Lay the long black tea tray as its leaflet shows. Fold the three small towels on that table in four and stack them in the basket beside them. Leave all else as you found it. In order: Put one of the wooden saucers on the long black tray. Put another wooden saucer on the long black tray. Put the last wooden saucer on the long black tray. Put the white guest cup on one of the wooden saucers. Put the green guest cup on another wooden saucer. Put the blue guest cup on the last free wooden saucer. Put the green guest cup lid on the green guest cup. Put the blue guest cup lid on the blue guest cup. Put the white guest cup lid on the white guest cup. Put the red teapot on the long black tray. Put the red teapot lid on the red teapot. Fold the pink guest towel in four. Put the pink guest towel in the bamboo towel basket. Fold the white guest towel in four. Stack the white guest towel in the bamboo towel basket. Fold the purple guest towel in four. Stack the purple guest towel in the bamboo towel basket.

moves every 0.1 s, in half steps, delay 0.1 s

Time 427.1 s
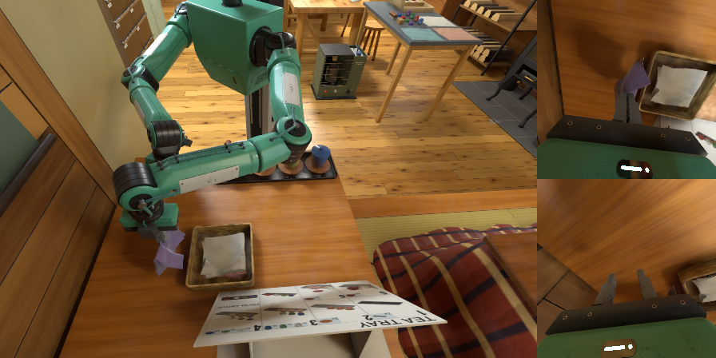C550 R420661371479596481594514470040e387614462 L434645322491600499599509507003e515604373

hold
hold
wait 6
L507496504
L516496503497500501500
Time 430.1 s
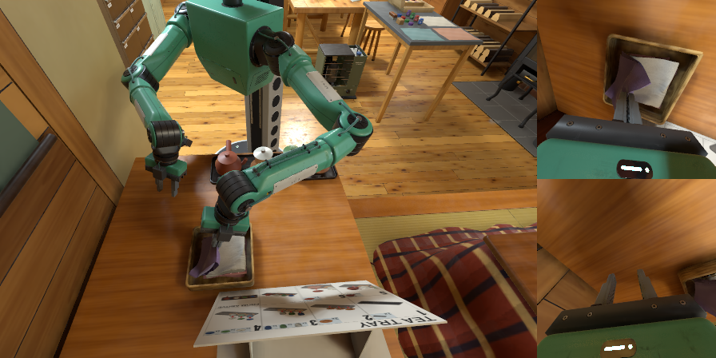C550 R420661371479596481594514470040e387614463 L468655323466593489594535507003e561607386

L518516504501500507500
L518516504499500506500
L518516504499500506500
L516514503499500506500
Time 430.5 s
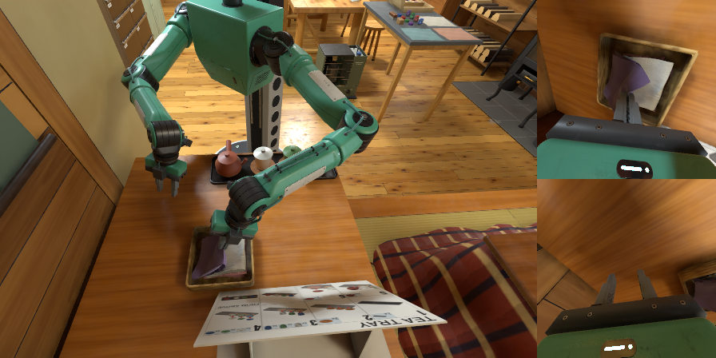C550 R420661371479596481594514470040e387614463 L471660323461592489592539506003e565607388

L515516505502500505500
L515514505
L514514503501502503500
L513514504500502504500
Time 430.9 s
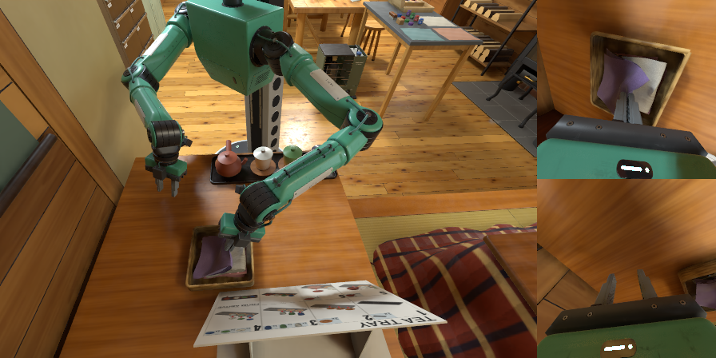C550 R420661371479596481594514470040e387614463 L475663324459591490591542506003e568607390

L513514504500500504500
L513514504503500504500
L514512503
L514514503501502503500
